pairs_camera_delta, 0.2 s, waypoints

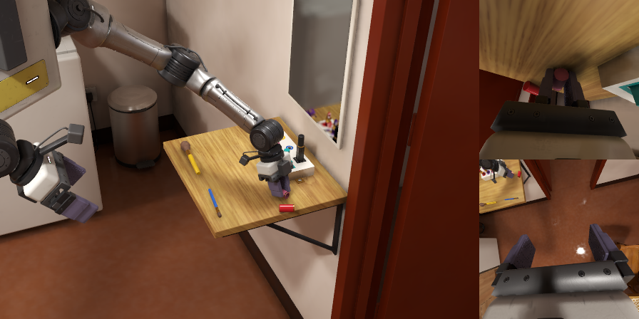R -275 57 1109, 61 44 66, 37 58 -73, 94. L 118 88 1859, 25 90 36, 67 -43 60, 21. Base. Camera 2016, 1 -81 -58

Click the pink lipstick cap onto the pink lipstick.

L: position x=+0 y=-7 z=-5 rotation rx=+0.0 ry=+0.3 rz=+0.2 grip=-8 | base forward=+0 left=+0 turn_left=+0.0
